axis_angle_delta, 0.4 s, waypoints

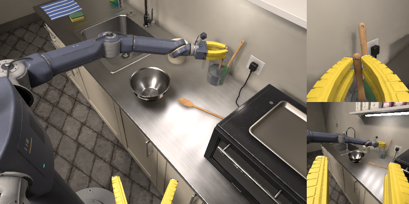R 386 -247 375, 33 94 -7, 94 -33 -9, 110. L 971 328 186, 94 -33 -6, -33 -95 1, 14. Camera 348 -449 943, 18 60 -78, 95 -30 -1

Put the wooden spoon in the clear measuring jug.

right position: 0.0 0.0 0.0; gripper: 11.0
left position: 0.0 0.0 0.0; rotation: -0.27 -0.47 0.84 0.2; gripper: 3.7
